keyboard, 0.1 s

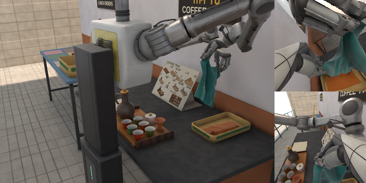R 346 366 1433, -62 78 -3, -6 -2 100, 0, tips 18 45 135, 26 52 135, 6 51 136, -11 51 132. L 456 459 1496, -5 100 -4, -54 0 84, 0, tips 17 -44 136, 25 -53 135, 7 -52 136, -11 -51 131. Base. Camera 828, -1 36 93, 100 4 0

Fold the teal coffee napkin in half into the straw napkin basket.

R> d4 f2 s1 q3 l1 L> d12 r8 w2 i2 e1 l3
